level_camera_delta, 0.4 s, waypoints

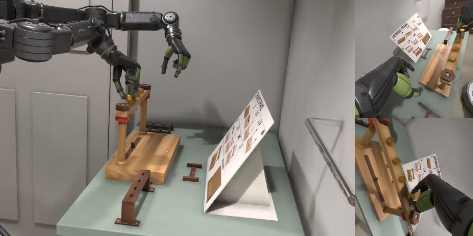R -131 306 1406, 15 93 -35, 92 0 40, 8, tips 15 30 124, 15 62 126, 7 45 63, -10 43 56, -22 42 51. L -8 278 1718, -25 94 -23, -68 0 74, 37, tips 15 -11 124, 15 -82 125, 6 -44 74, -10 -40 66, -21 -39 59. Base. Camera 547, 2 25 97, 100 -7 0

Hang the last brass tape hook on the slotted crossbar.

R501509500500500500492t502517494i503481493r500499501l500500500 L500500500t500500500i500500500m499500500r500500500l500500500 B500500500
